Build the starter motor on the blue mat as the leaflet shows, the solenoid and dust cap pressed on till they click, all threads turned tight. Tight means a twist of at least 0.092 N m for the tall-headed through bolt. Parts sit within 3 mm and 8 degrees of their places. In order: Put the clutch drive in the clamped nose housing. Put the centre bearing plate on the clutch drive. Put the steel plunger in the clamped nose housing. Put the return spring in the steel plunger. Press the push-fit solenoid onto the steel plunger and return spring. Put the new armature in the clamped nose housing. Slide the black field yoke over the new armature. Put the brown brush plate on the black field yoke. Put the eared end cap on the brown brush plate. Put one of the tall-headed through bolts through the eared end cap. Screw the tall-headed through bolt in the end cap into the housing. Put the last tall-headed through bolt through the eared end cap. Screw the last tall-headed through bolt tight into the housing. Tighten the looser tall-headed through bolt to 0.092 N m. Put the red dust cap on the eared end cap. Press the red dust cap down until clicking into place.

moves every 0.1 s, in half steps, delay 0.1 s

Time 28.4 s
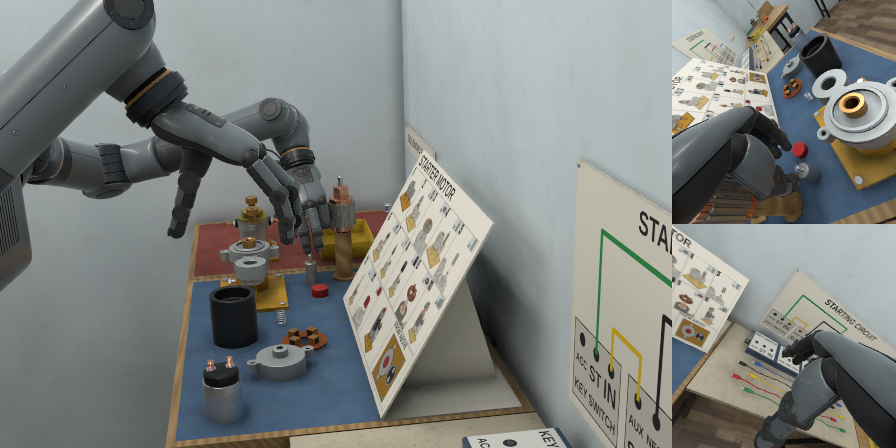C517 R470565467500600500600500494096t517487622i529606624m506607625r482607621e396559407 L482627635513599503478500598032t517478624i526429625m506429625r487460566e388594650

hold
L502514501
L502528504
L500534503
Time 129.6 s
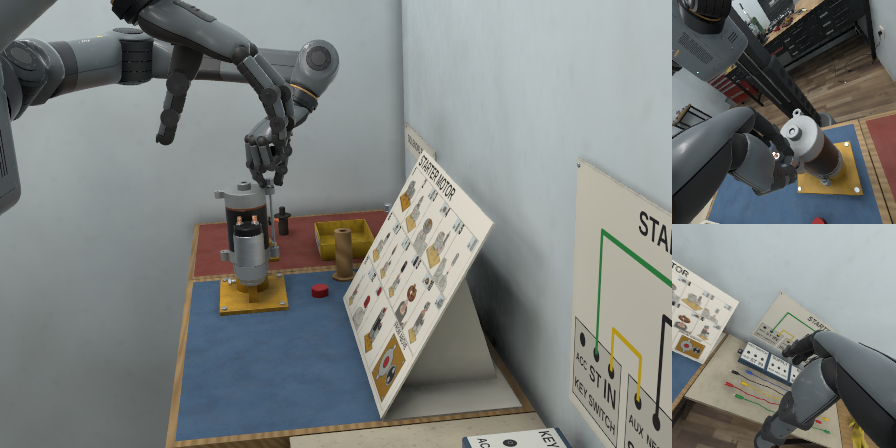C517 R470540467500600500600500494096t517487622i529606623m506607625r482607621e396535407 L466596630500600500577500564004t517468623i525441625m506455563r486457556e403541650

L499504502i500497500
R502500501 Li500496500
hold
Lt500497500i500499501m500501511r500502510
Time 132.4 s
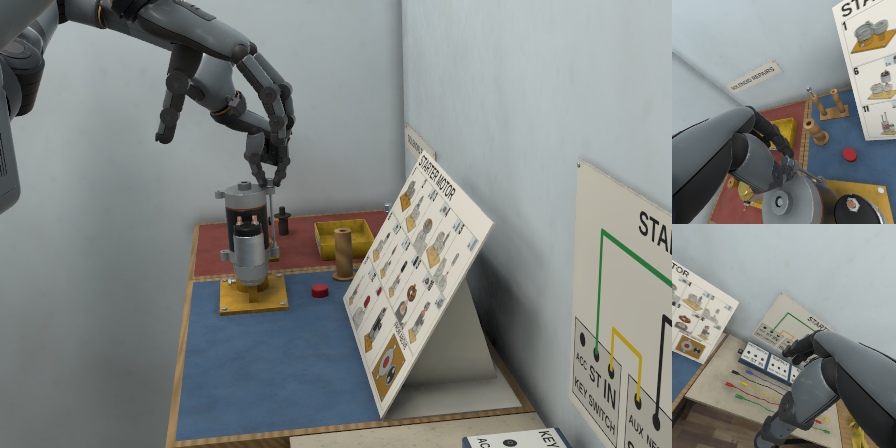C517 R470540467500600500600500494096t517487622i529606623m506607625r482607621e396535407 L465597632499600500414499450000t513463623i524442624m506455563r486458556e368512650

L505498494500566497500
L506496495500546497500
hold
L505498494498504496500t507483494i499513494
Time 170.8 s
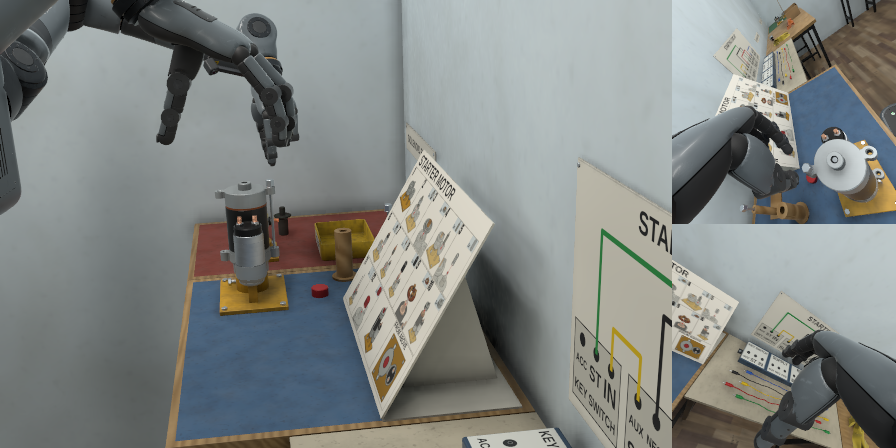C517 R470540467500600500600500494096t517487622i529606623m506607625r482607621e396535407 L469586633500600500461500592012t516473624i525434625m506456575r487460566e379517652

L573526512500476500500
L584536515500474500500
L587538517500472500500e560544497
L587536517500472500500e562542491
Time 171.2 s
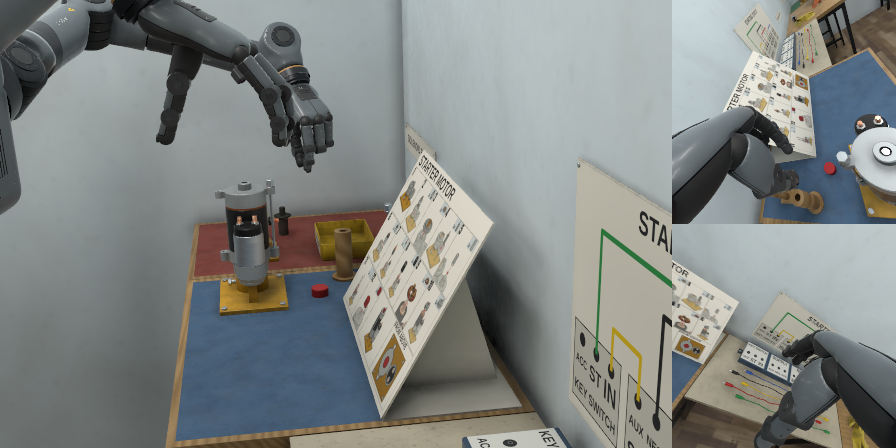C517 R470540467500600500600500494096t517487622i529606623m506607625r482607621e396535407 L486593636499600499443500582012t516473624i525434625m506456575r487460566e392528653

L584534515501472498500
L584538515501472498500
L584536515501472498500
L581534515501474498500
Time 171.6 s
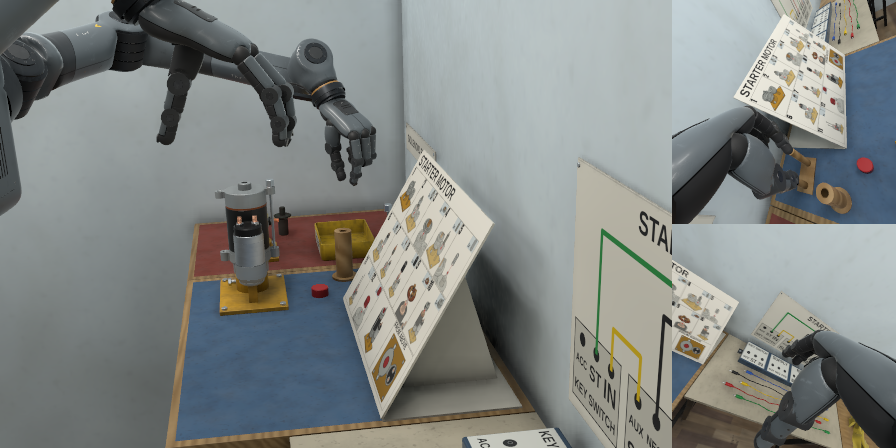C517 R470540467500600500600500494096t517487622i529606623m506607625r482607621e396535407 L505601639499600499427500569012t516473624i525434625m506456575r487460566e406538649

L574532515501476498500
L556524512501480498500
L537516507501488498500
L518506503501494498500
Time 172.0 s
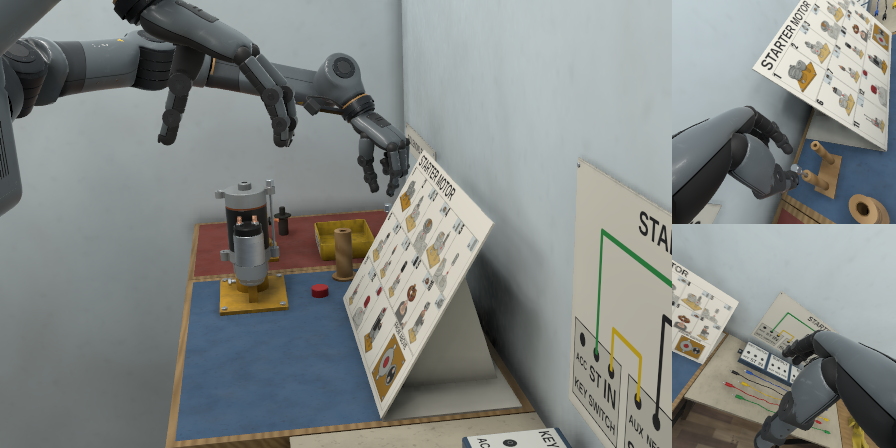C517 R470540467500600500600500494096t517487622i529606623m506607625r482607621e396535407 L518606642500600499419500558012t516473624i525434625m506456575r487460566e416544643

L504502501
hold
R500500500
hold
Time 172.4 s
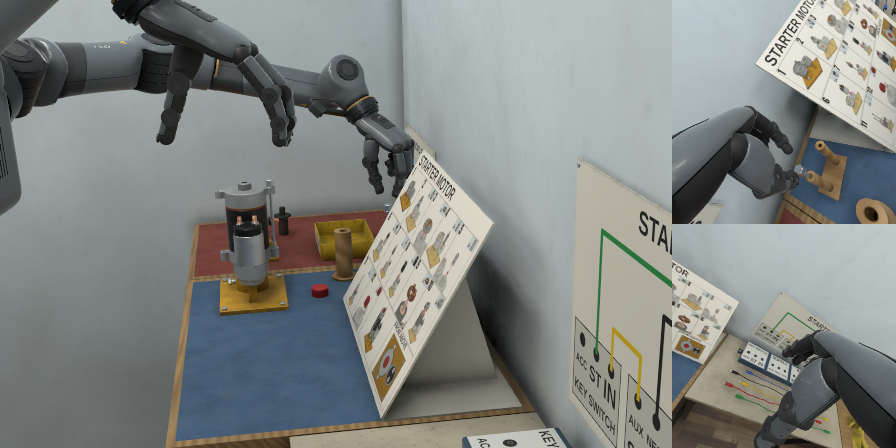C517 R470540467500600500600500494096t517487622i529606623m506607625r482607621e396535407 L518607642500600500418500557012t516473624i525434625m506456575r487460566e417544642

hold
L499516504
L498532506
L500536503
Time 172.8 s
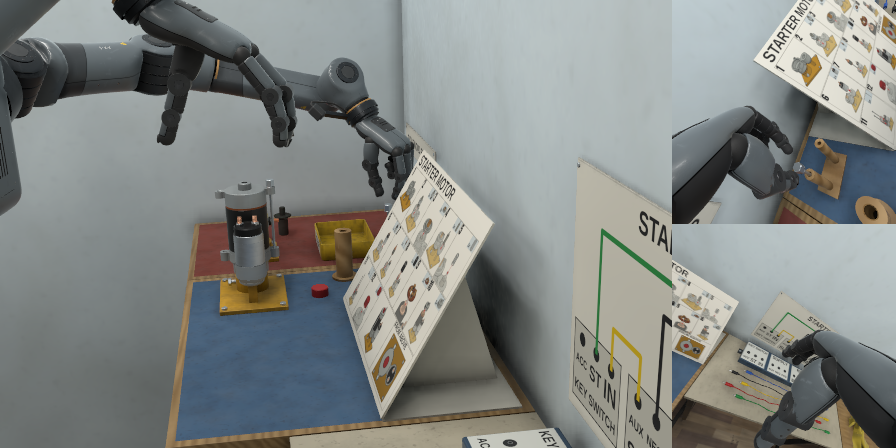C517 R470540467500600500600500494096t517487622i529606623m506607625r482607621e397535407 L518610643500600500418500557012t516473624i525434625m506456575r487460566e417546642

L502530501
L500518500
hold
hold
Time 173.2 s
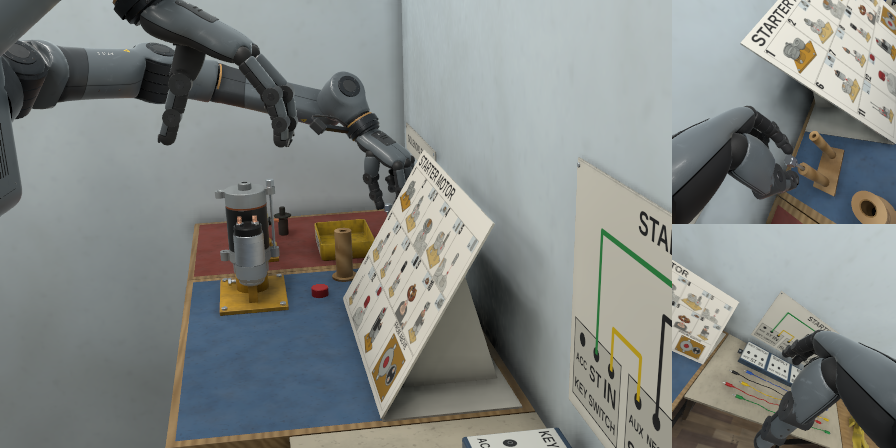C517 R470540467500600500600500494096t517487622i529606623m506607625r482607621e397535407 L519614643500600500418500557012t516473624i525434625m506456575r487460566e418549641

Lt501495500i500504500
Lt500493500i499506500
L500500500
Lt500494500i499506500
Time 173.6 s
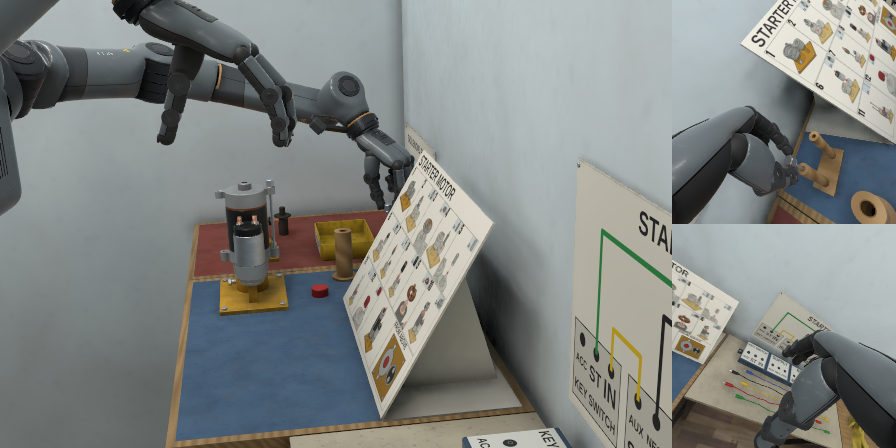C517 R470540467500600500600500494096t517487622i529606623m506607625r482607621e396535407 L519614643500600500418500557003t517467624i525439625m506456575r487460566e418549641

Lt500494500i499506500
Lt500496500
Lt501493497i499507497m500500499
Lt502486495i499514494m500500497r500500497
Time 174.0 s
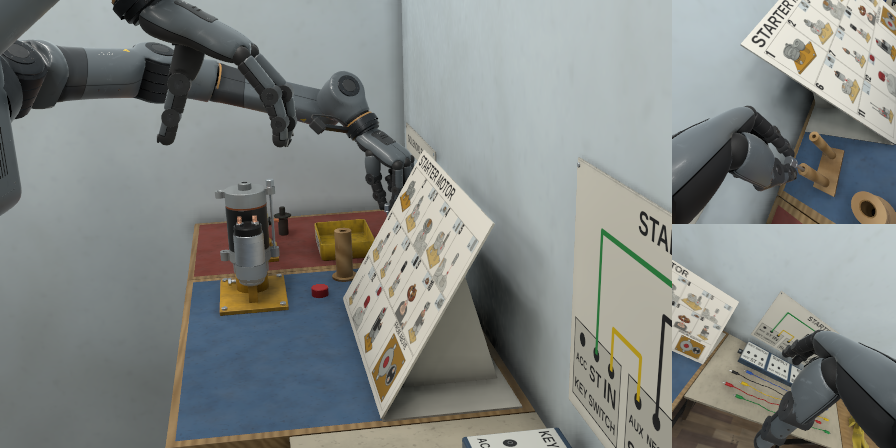C517 R470540467500600500600500494096t517487622i529606623m506607625r482607621e396535407 L518614643500600500418501557001t516466625i524442626m506456575r487460566e418549641

Lt503480492i499518491
Lt503481493m500500497r500500497
Lt504481493i498518492m500500497r500500497
Lt506482494m500500497r500500497
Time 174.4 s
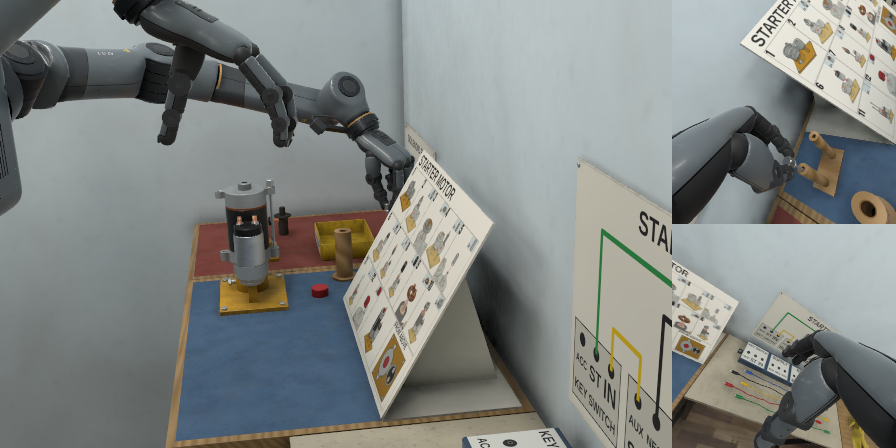C517 R470540467500600500600500494096t517487622i529606623m506607625r482607621e396535407 L519614643500600500418500557000t514464623i524443625m506456571r487460563e418549641

Lm500500497r500500497
L500496500
L500476500m500500497r500499497
L500450500
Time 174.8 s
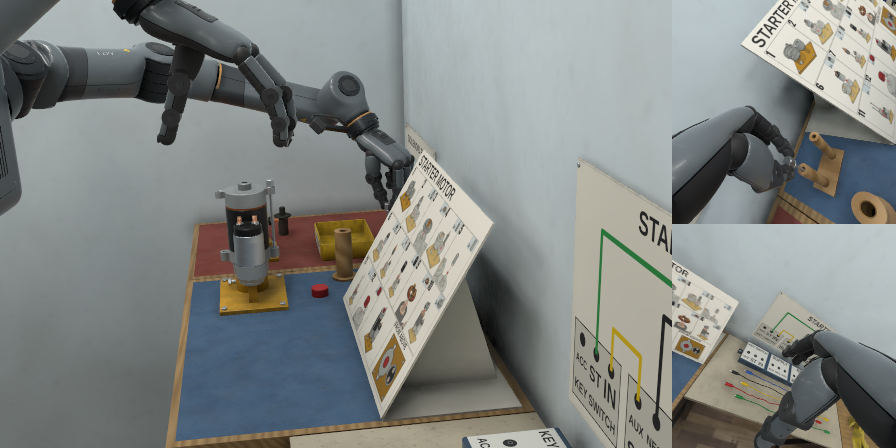C517 R470540467500600500600500494096t517487622i529606623m506607625r482607621e396535407 L519612643500600500418500557000t514464623i524443625m506456568r487460559e418548641

L497424500
L497408500m500500497r500499499
L498400499
L494400498500502500500
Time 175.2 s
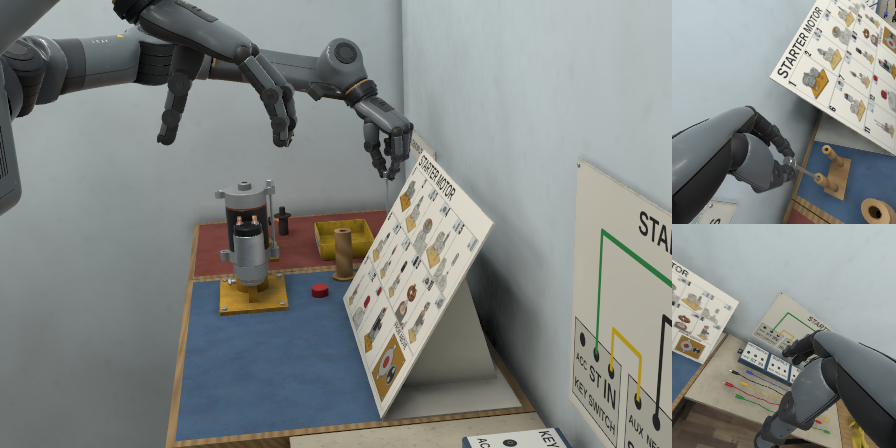C517 R470540467500600500600500494096t517487622i529606623m506607625r482607621e397535407 L518593643501600500418501557000t514464623i524443625m506456565r487458557e416539643

L475408496500508500500t507481493m500499499r500499499
L453418493500512500500
L431434489499518502500
L416450485499524502500
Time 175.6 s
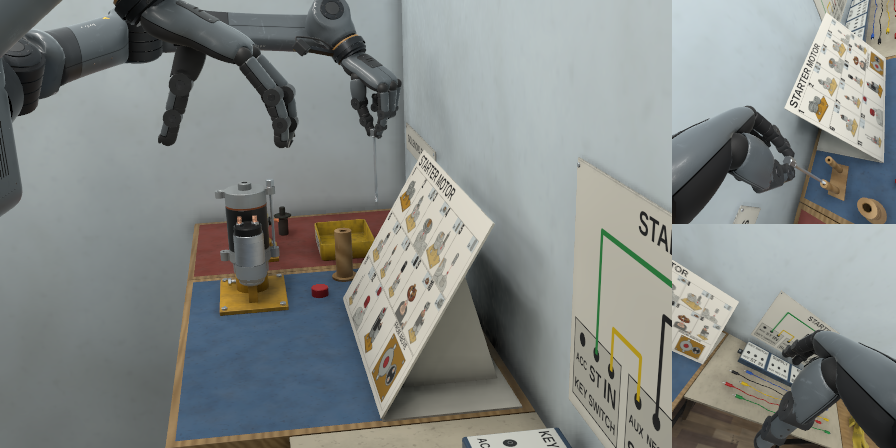C517 R470540467500600500600500494096t517487622i529606623m506607625r482607621e397535407 L509576641501600500423500564000t515464623i524442625m506455564r486457556e407530648

L408462484500526500500
L408464484500526500500
L408464484499528502500
L408464484499528502500
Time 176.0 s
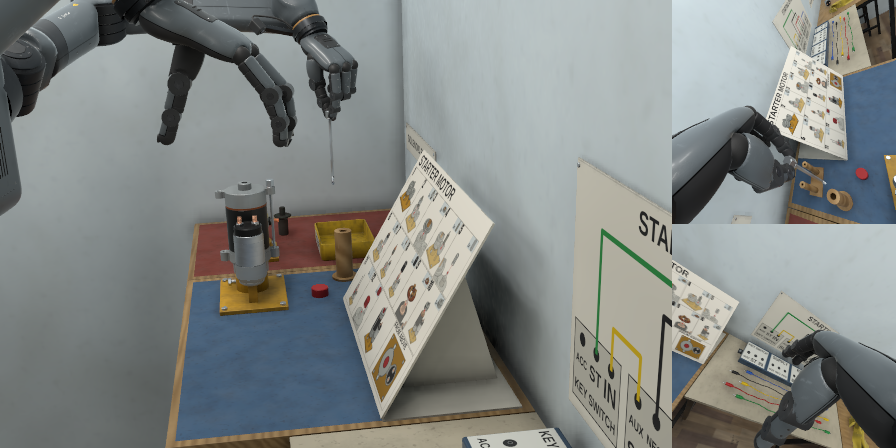C517 R470540467500600500600500494096t517487622i529606623m506607625r482607621e397535407 L486566637501600500439500580000t515464623i524442625m506455564r486457556e390522652

L406466482499526502500
L408466484499526502500
L408464484499528502500
L408464484499528502500
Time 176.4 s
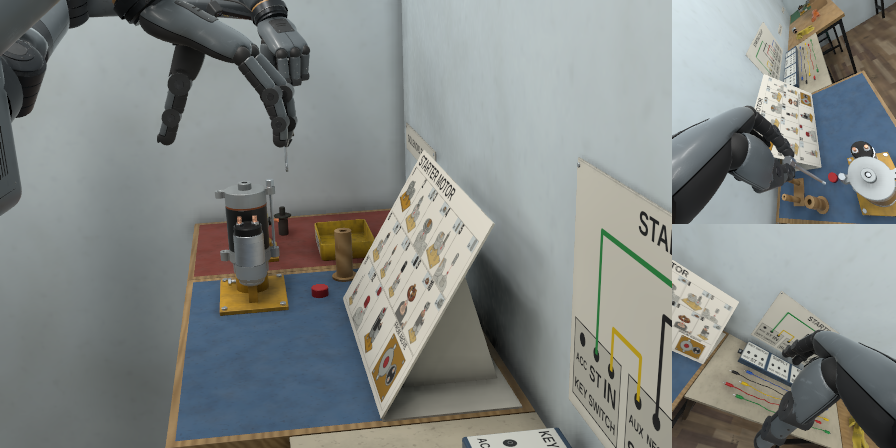C517 R470540467500600500600500494096t517487622i529606623m506607625r482607621e397535407 L468559634501600500454500589000t515464623i524442625m506455564r486457556e374513651

L409464482499526502500e434478488
L410468483500526500500
L418494486500524500500
L431522489499520502500
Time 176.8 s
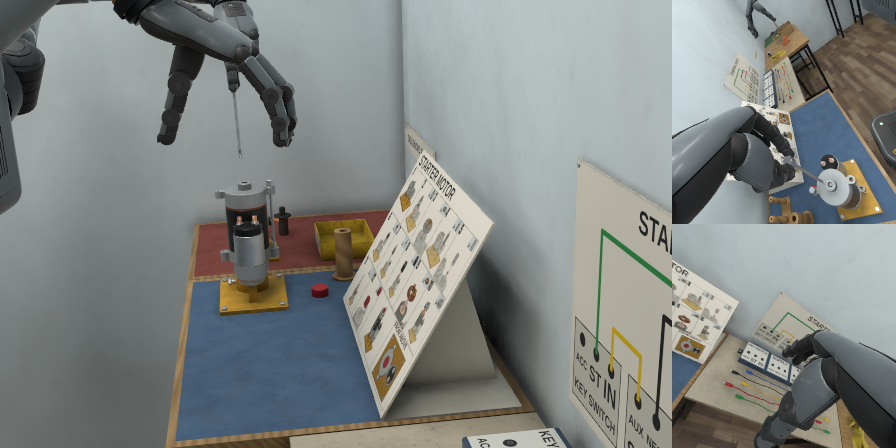C517 R470540467500600500600500494096t517487622i529606623m506607625r482607621e396535407 L449554630501600500472500596000t515464623i524442625m506455564r486457556e360509648

L460536493499512502500
L487538498
L500524500
L502508501
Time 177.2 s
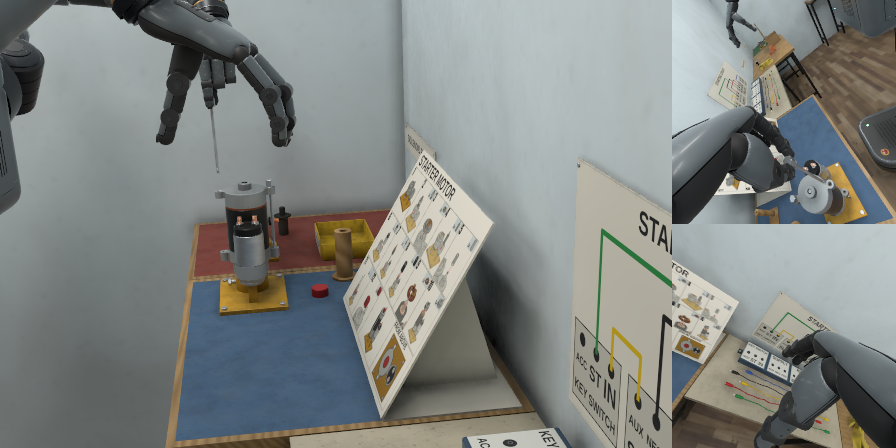C517 R470540467500600500600500494096t517487622i529606623m506607625r482607621e396535407 L444560629501600500477500597000t515464623i524442625m506455564r486457556e356508646

hold
hold
L498504499t507481493i498519492
L500512497499500502500
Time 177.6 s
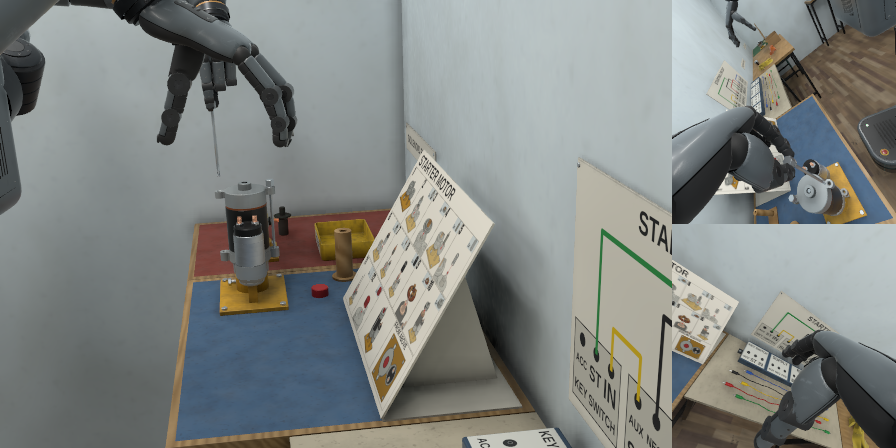C517 R470540467500600500600500494096t517487622i529606623m506607625r482607621e396535407 L443561629501600500477500597000t515464623i524442625m506455564r486457556e356508646

L501516498
L500516500497502500500
L498514499
L498512499
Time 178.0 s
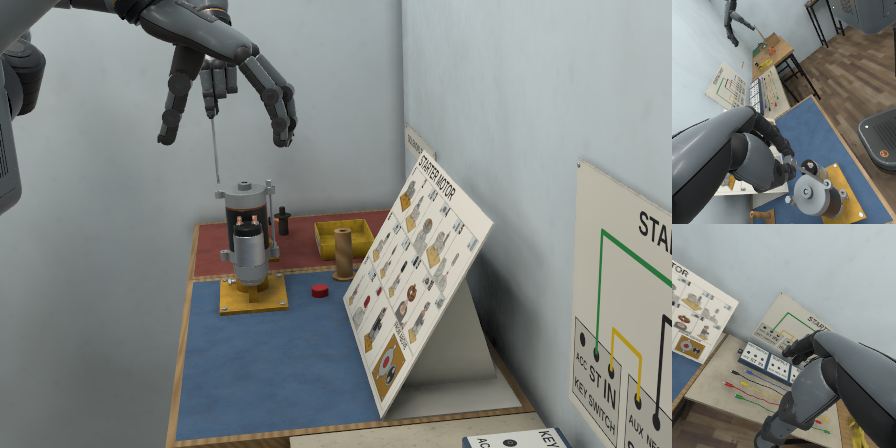C517 R470540467500600500600500494096t517487622i529606623m506607625r482607621e396535407 L443564629500600498478502597000t517464623i524442625m506455564r486457556e357508646

L500508500
hold
L500500500
hold
hold
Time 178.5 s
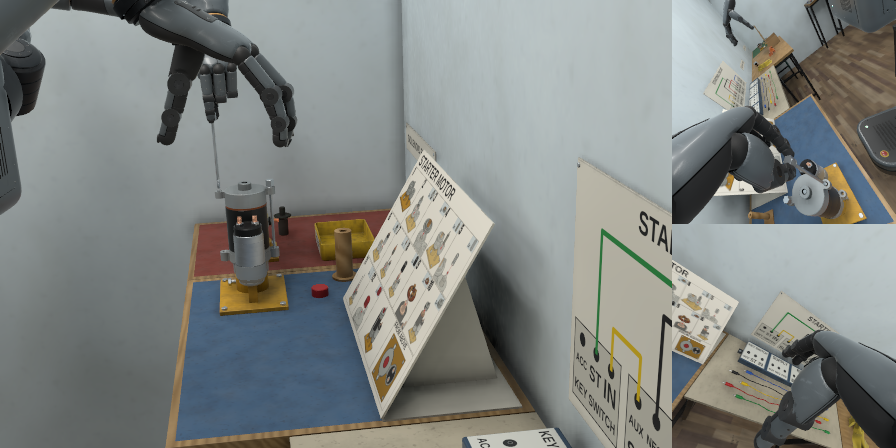C517 R470540467500600500600500494096t517487622i529606623m506607625r482607621e396535407 L443565629500600498478502597000t517464623i524442625m506455564r486457556e357508646

L499500502497498500500
L500500503494500501500
L502500504496500499500
hold
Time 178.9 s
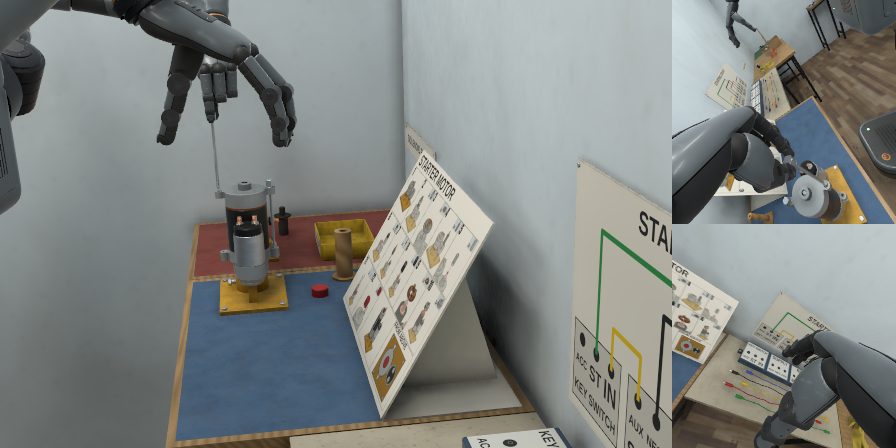C517 R470540467500600500600500494096t517487622i529606623m506607625r482607621e396535407 L444566629500600495477504597000t517464623i524442625m506455564r486457556e357508647

L500500500500500500500
hold
hold
L498502499
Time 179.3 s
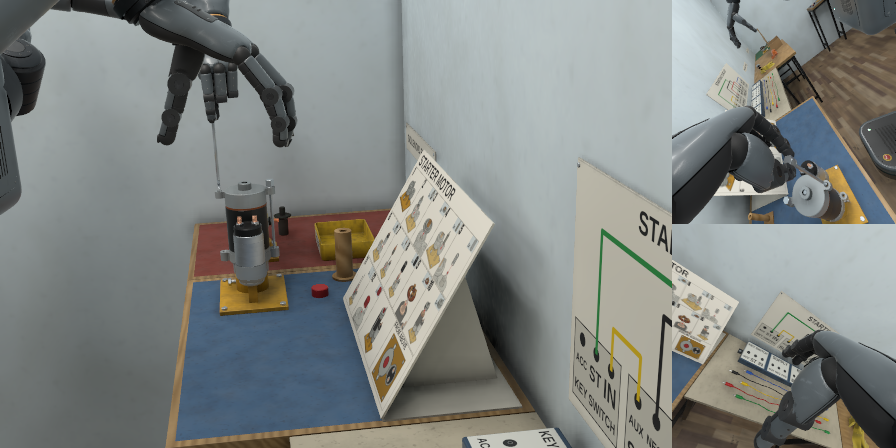C517 R470540467500600500600500494096t517487622i529606623m506607625r482607621e396535407 L444566629500600495477505597000t517464623i524442625m506455564r486457556e357508647

L500506497502500501500
L500510497
L500510500
L500506500
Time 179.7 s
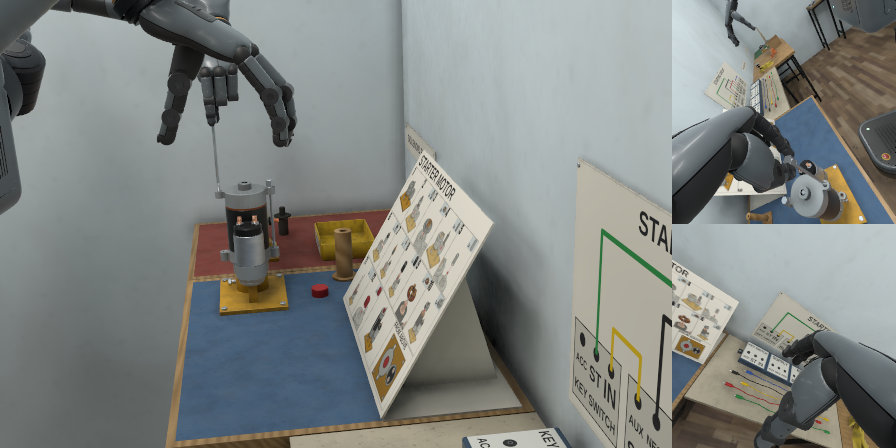C517 R470540467500600500600500494096t517487622i529606623m506607625r482607621e396535407 L444567629499600496477504597000t517464623i524442625m506455564r486457556e358508647

hold
hold
hold
L500520500
L500540500
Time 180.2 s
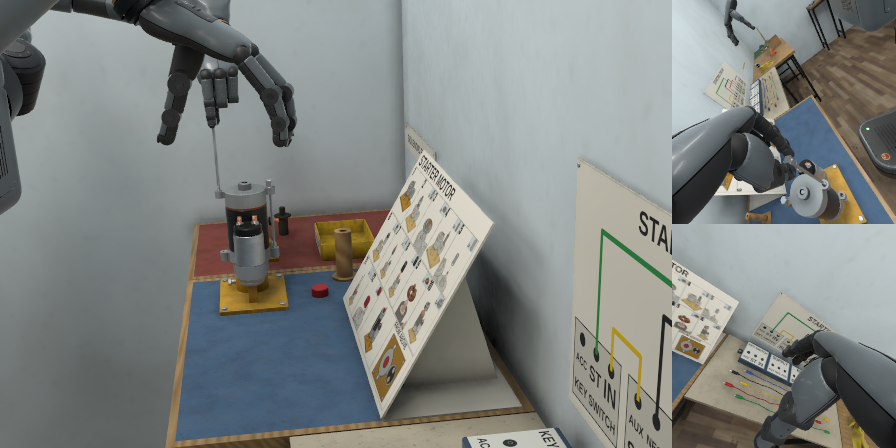C517 R470540467500600500600500494096t517487622i529606623m506607625r482607621e396535407 L444568629499600496477504597000t517464623i524442625m506455564r486457556e358508647

L500548500e505510506
L502550501
L502550501
L499550502501500498500
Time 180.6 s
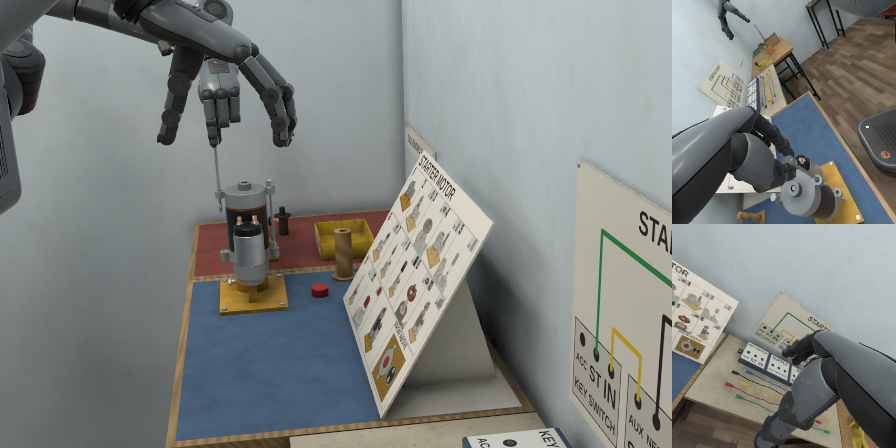C517 R470540467500600500600500494096t517487622i529606623m506607625r482607621e396535407 L444579629499600496477504597000t517464623i524442625m506455564r486457556e360510648

L500544500
L500536500
L498520499
hold
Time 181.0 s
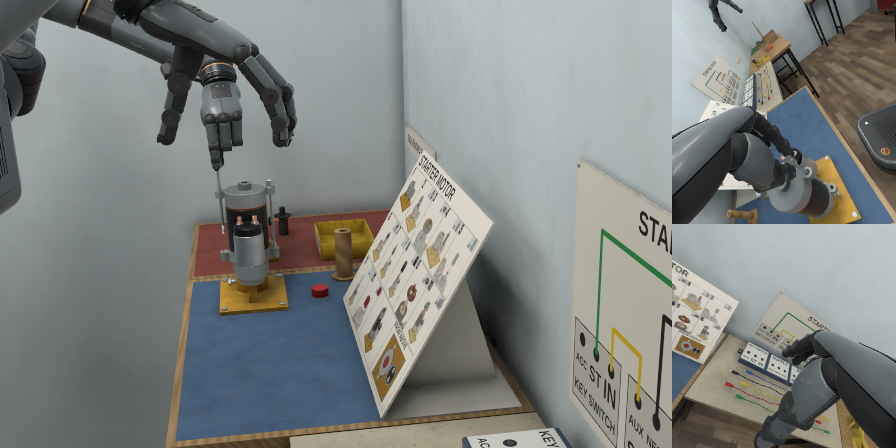C517 R470540467500600500600500494096t517487622i529606623m506607625r482607621e396535407 L444588629500600496477504597000t517464623i524442625m506455564r486457556e362511649

hold
L500498500
L500502500
L500512500
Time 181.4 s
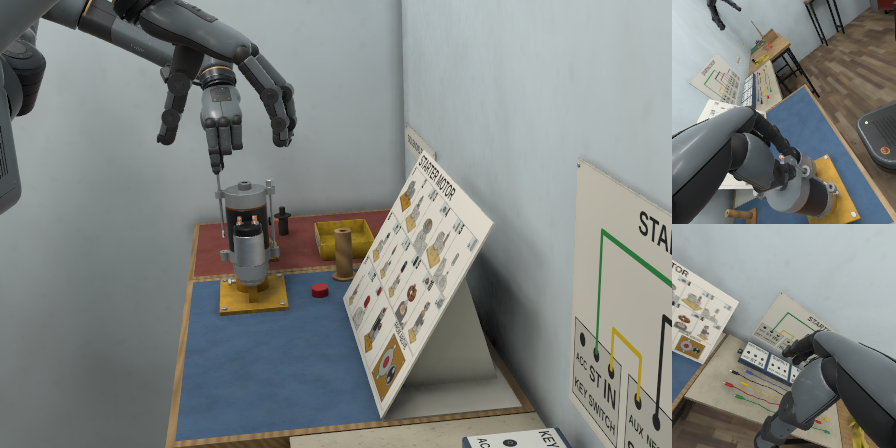C517 R470540467500600500600500494096t517487622i529606623m506607625r482607621e396535407 L444588629500600496477504597000t517464623i524442625m506455564r486457556e362511649

L500524500
L500526500
L500522500
L500518500
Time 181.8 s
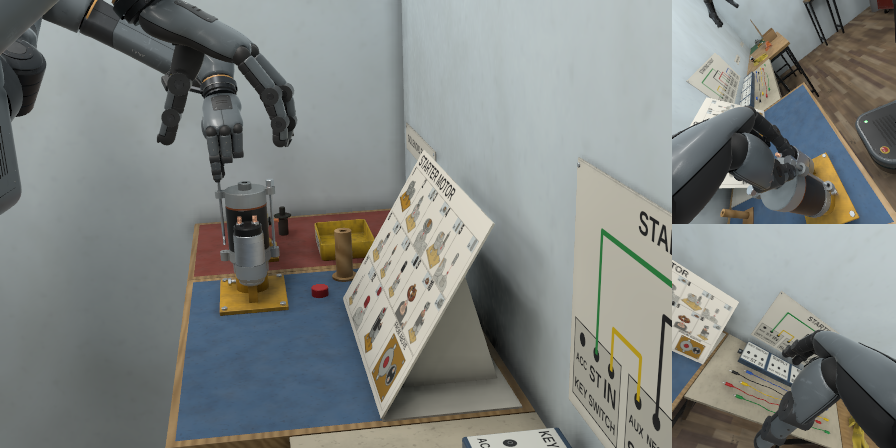C517 R470540467500600500600500494096t517487622i529606623m506607625r482607621e396535407 L444593629500600496477504597000t517464623i524442625m506455564r486457556e364511650

L500514500t505482493
L500512500
L500512500
hold
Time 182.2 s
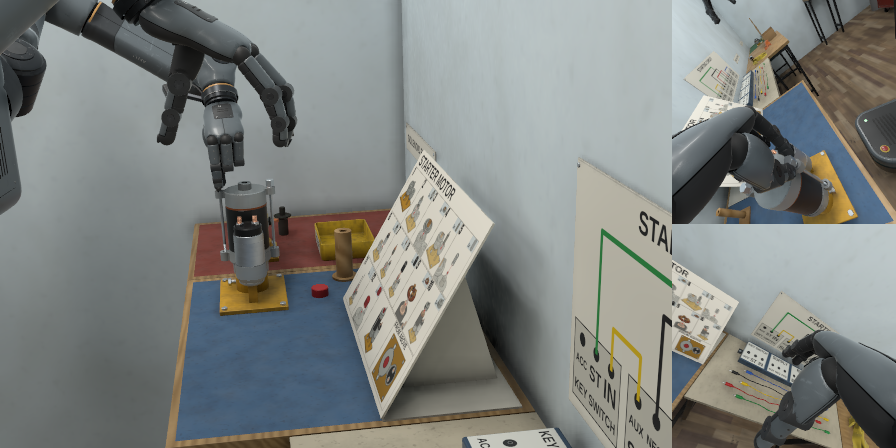C517 R470540467500600500600500494096t517487622i529606623m506607625r482607621e396535407 L444596629500600496477504597000t517464623i524442625m506455564r486457556e365512650

hold
hold
L501502498503522500500
L500502497508546499500
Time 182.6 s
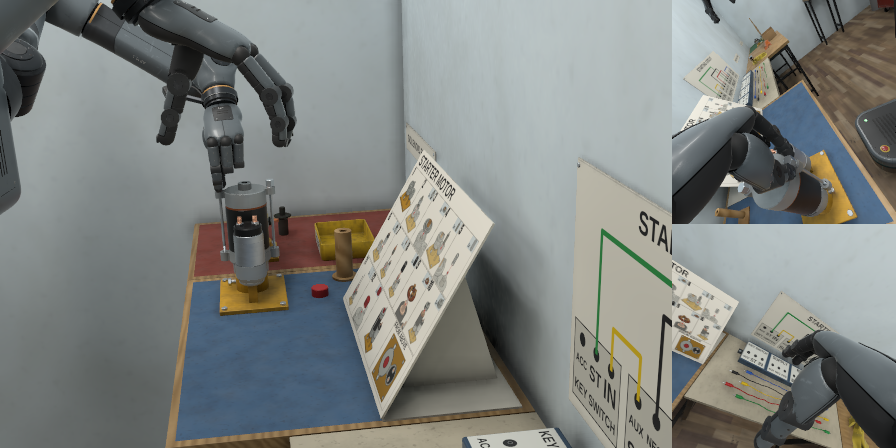C517 R470540467500600500600500494096t517487622i529606623m506607625r482607621e396535407 L444596629500600497484503599000t516464623i524442625m506455564r486457556e366512650

L501502496508572499500
L501502496506592499500t505483494
L501504496502600501500
L501504496502602501500
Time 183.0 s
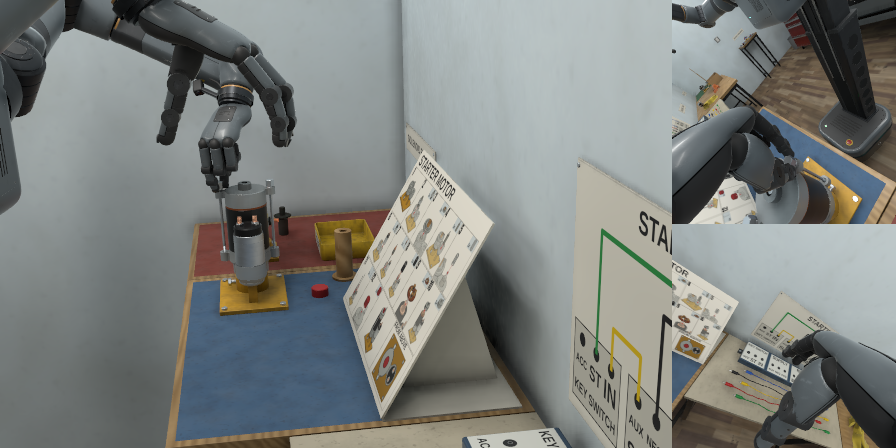C517 R470540467500600500600500494096t517487622i529606623m506607625r482607621e396535407 L444596628500600500546500589000t517465623i524442625m506455564r486457556e379518653

L500502497503602500500
L500502497503602500500
L500504497503602500500
L500504497501602498500
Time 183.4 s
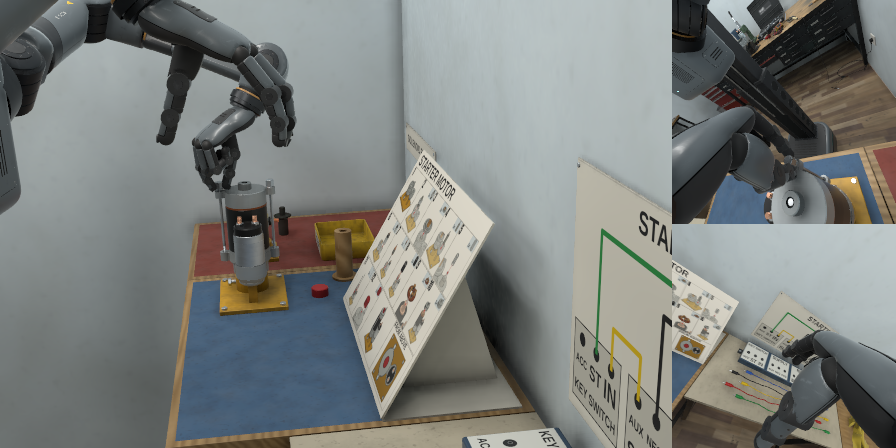C517 R470540467500600500600500494096t517487622i529606623m506607625r482607621e396535407 L443596628500600500595500532000t518465623i524442625m506455564r486457556e390523652

L500502497501602498500e525502494
L501502498503602500500
L501504498503602500500
L502504497501602498500
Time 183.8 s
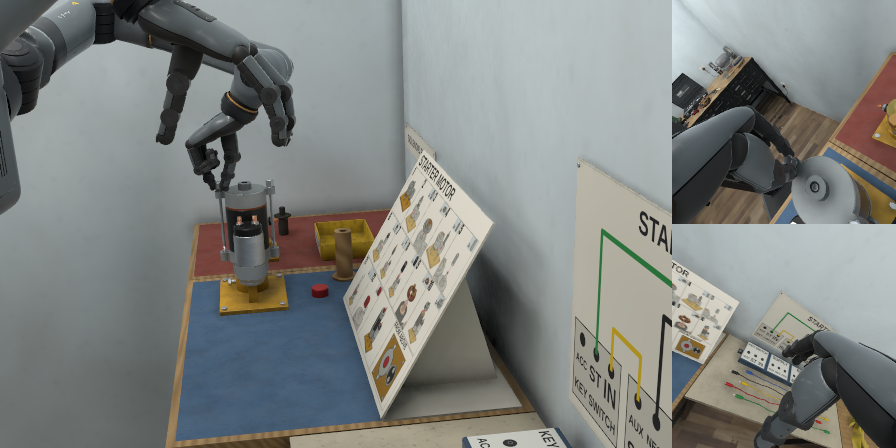C517 R470540467500600500600500494096t517487622i529606623m506607625r482607621e397535407 L442596628500600500591500458000t518464623i524442625m506455564r486457556e393522652

L502502497501604498500t503483495
L501502498501604498500
L502502497501602498500
L502502497501602498500
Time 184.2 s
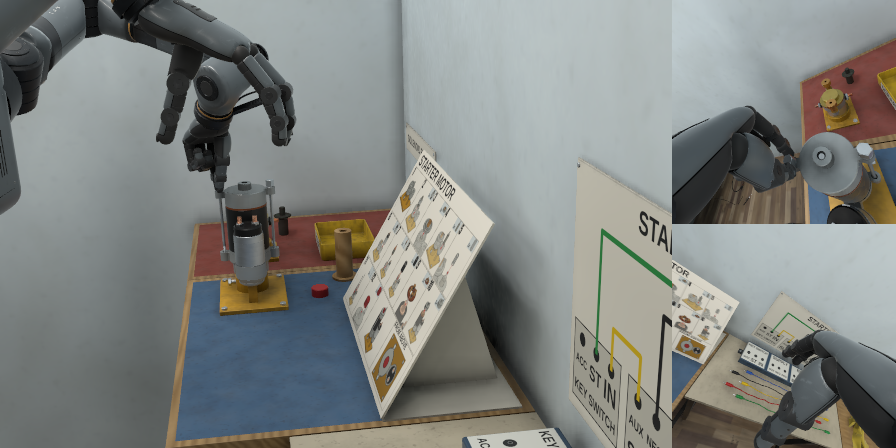C517 R470540467500600500600500494096t517487622i529606623m506607625r482607621e397535407 L442596629500600500536500407000t517463624i525441625m506455564r486457556e385518652

L502502497501604498500
L502502497501596498500e409474492
L504502495500560500500
L502502494500524500500
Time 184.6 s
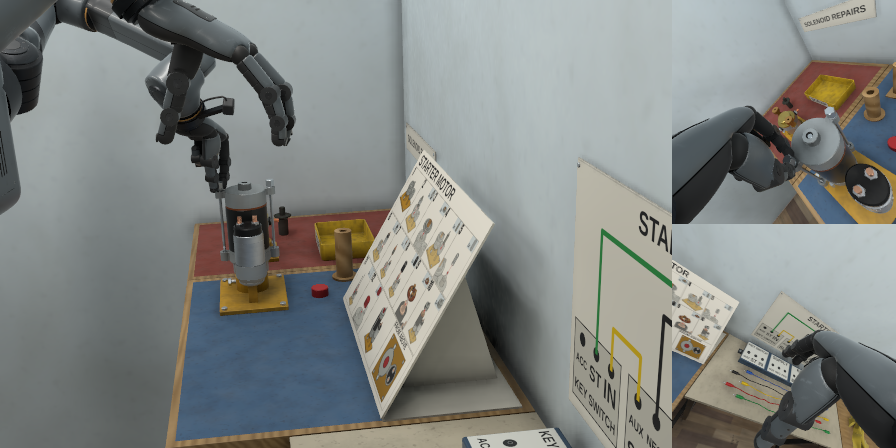C517 R470540467500600500600500494096t517487622i529606623m506607625r482607621e397535407 L442596629500600500473500404000t516463623i525441625m506455564r486457556e369513651

hold
L503502492
Lt504489496i499515494
L502502497498498499500t502496499i500505498
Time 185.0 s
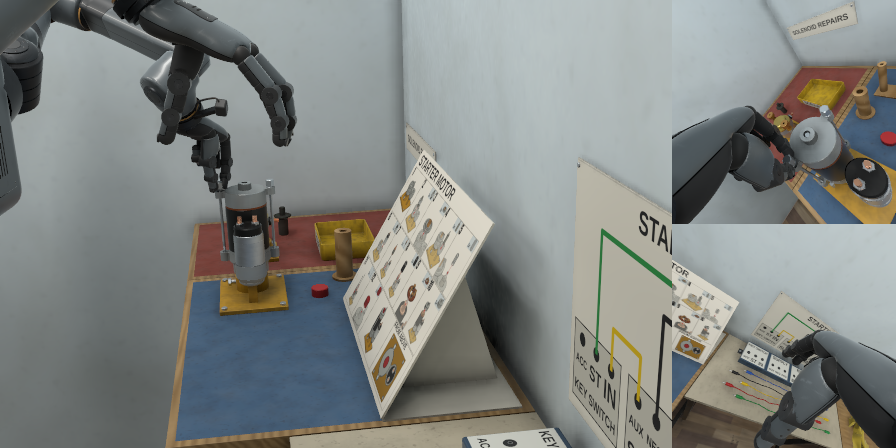C517 R470540467500600500600500494096t517487622i529606623m506607625r482607621e396535407 L442596629500600501471501404000t516463623i525441625m506455564r486457556e368513651

L502502497497496500500t500501500i500499500
L502500497497490500500t500501500
L502500497500482500500t501502500i500498500
L500502500500464500500t501503500i500498500
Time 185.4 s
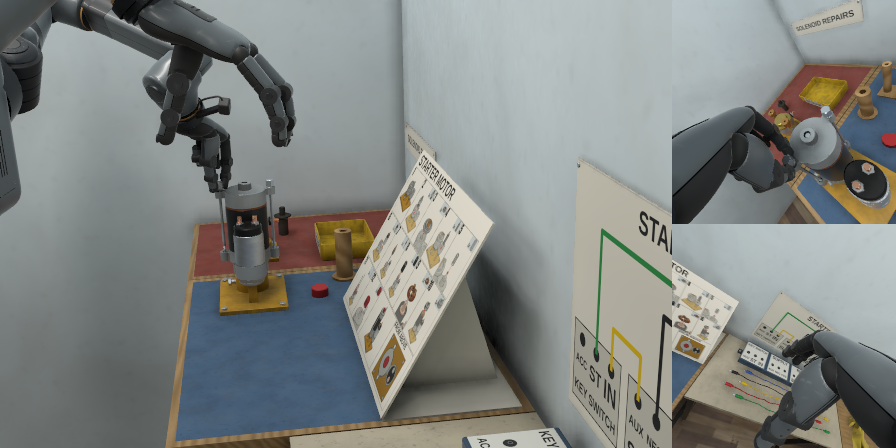C517 R470540467500600500600500494096t517487622i529606623m506607625r482607621e396535407 L442596629500600500479500402002t515465624i525438626m506455564r486457556e370514651

L500502500499442502500t501506500i501495500m500501502r500501502
L498502499499416502500t501506500i501495500m500501505r500501505
R502500501 L500502497499398502500i500496499m500500506r500503506
L502502497499392502500i500501499m500500506r500502506
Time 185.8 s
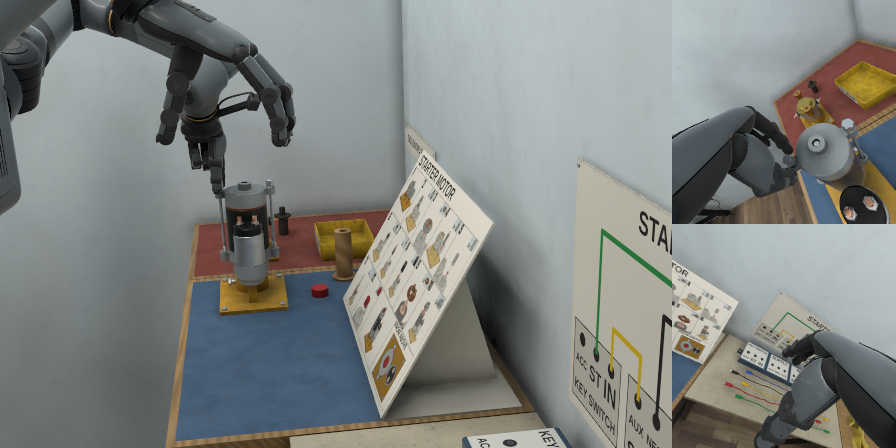C517 R470540467500600500600500494096t517487622i529606623m506607625r482607621e396535407 L442597628500600500547500412010t517471624i525434625m506455569r487460562e385518652

L502500497499390502500m500500506r500501505
L501500498499390502500r500500504
L503500500499390502500m500501503
L502500501500390500500
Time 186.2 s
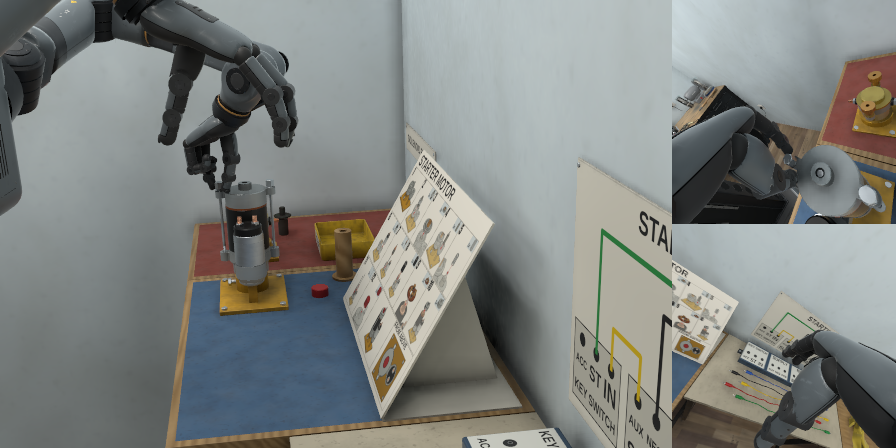C517 R470540467500600500600500494096t517487622i529606623m506607625r482607621e397535407 L442596628500600500594500467009t517472623i525435625m506456574r487460566e393523652

L503500502500392500500m500500501
L503500502497390500500
R498500499 L504500501498390499500
L503500502498390499500
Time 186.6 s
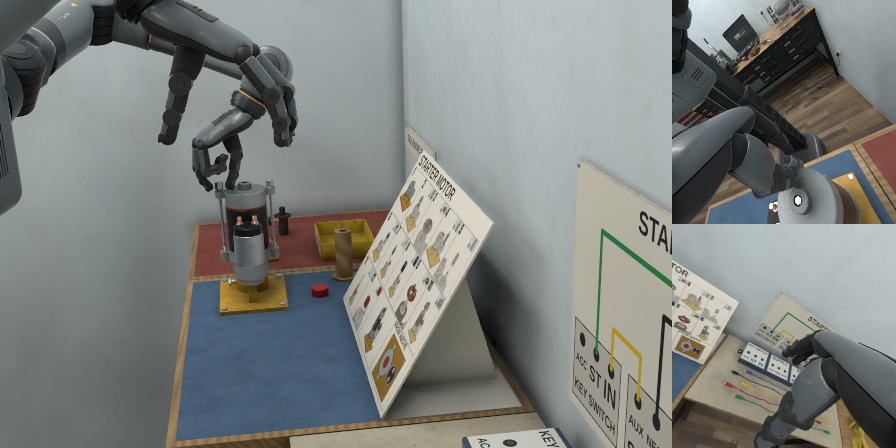C517 R470540467500600500600500494096t517487622i529606623m506607625r482607621e397535407 L443596628500600500588500548009t517472623i525436625m506456575r487460566e388523653

L502500504498390499500
L501500506498392499500
L501500506498390499500e423466493
L498500506498390499500
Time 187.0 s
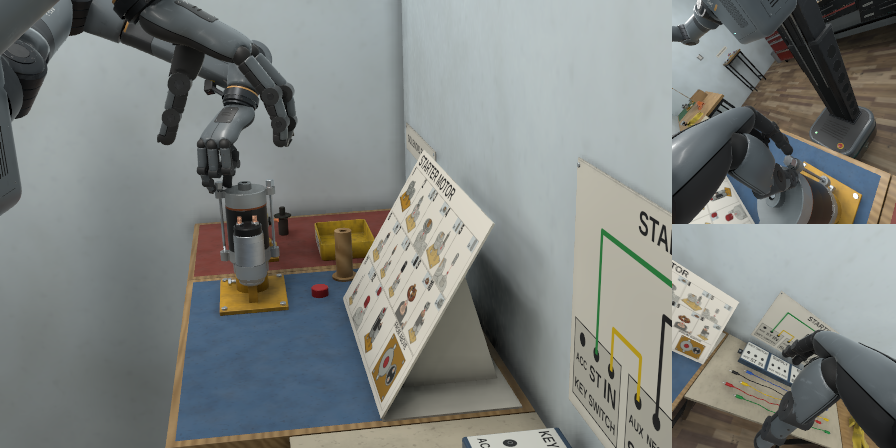C517 R470540467500600500600500494096t517487622i529606623m506607625r482607621e396535407 L444597628499600500523500597009t517472624i525436624m506456575r487460566e375516652

L498500503498390499500
L496500505498390499500e413464473
L496500505501390498500
L496498502501390498500
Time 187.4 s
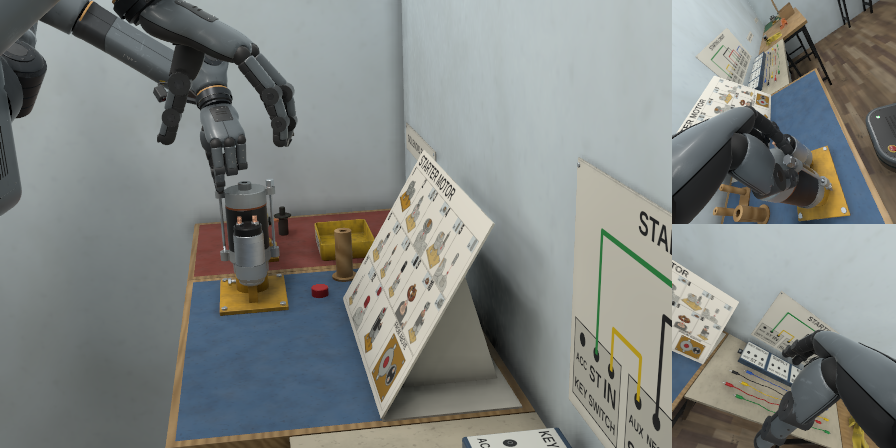C517 R470540467500600500600500494096t517487622i529606623m506607625r482607621e397535408 L444597629499600500434499575009t517472624i525436624m506456575r487460566e357508647

L494498501500398497500
L497498500500438497500
L498500499501480498500
hold
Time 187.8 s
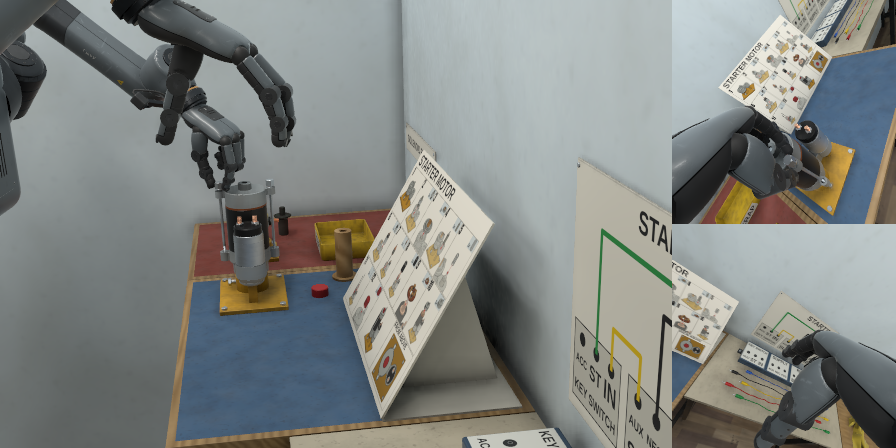C517 R470540467500600500600500494096t517487622i529606623m506607625r482607621e397535407 L443596629500600499411500545009t517472624i525436624m506456575r487460566e350502640

hold
hold
hold
L500498497t500495500i500503500
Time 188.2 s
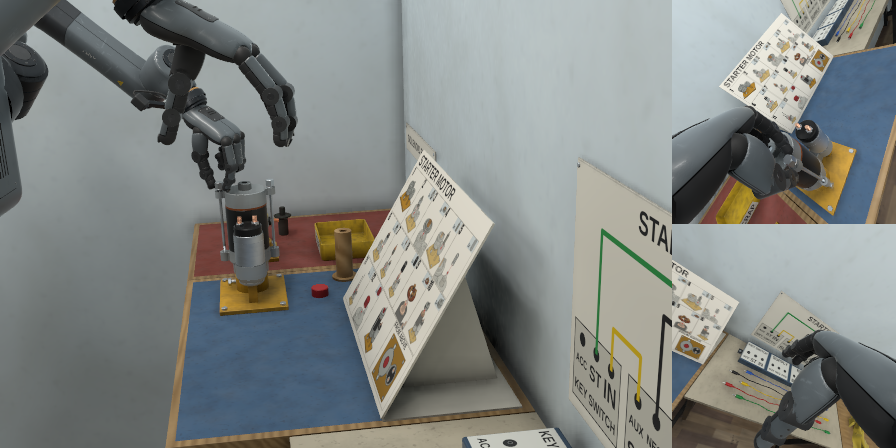C517 R470540467500600500600500494096t517487622i529606623m506607625r482607621e396535407 L443597629500600500411500545009t517472624i525436624m506456575r487460566e350502640

L501498498500504500500
L501500498500508500500i500504500
L500500500500512500500t500496500i500504500
L500500500500528500500t500501500i500504500e506520515
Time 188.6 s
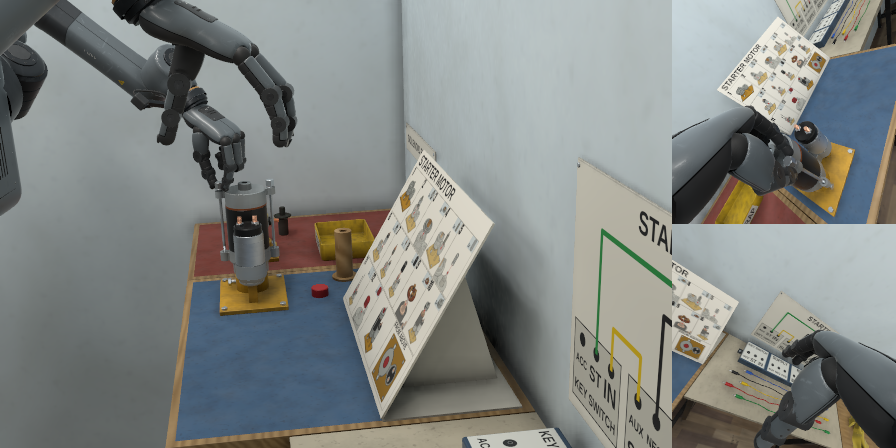C517 R470540467500600500600500494096t517487622i529606623m506607625r482607621e396535407 L443596629500600500414500550003t517467624i525439625m506456575r487460566e350503641

L501500498500548500500t500498499i500502499
L502502497502576501500t501492497i499508497m500500498r500500498
L502502497503600500500t502485495i499513495m500500497r500500497
L502500497500610500500t502484495i499514495
